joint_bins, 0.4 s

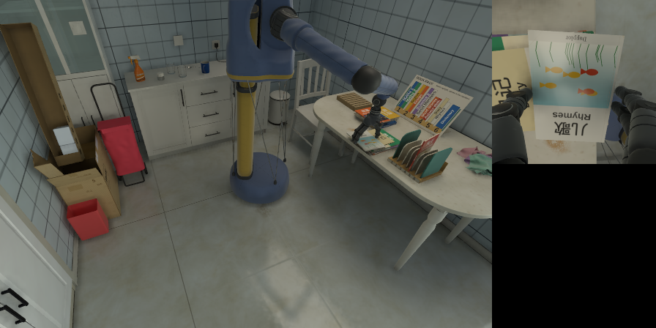R joints 73 56 -99 105 -70 -16 -61, 657 -371 804, 1 -1 -100, -95 -31 0, 147, tips 0 -87 177, 15 84 178, -15 81 178. Torso joints 817. Base. Camera -89 -1807 1754, -2 77 -64, 100 3 1

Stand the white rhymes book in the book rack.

129 129 127 129 128 129 110 214 128 131 128 128 127 128 128 126 128 128 128 128 128
